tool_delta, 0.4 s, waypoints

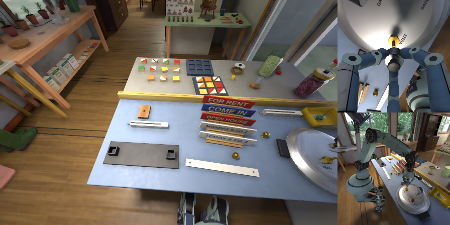R 664 453 140, 0 100 1, -32 0 -95, 25, tips 0 -20 146, 18 10 146, -18 10 146. Base. Head 15 54. Camera 604, 0 81 59, 100 0 0

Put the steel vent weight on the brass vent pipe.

R501499521500500500485t500511495i486492493m515492492 B500500500
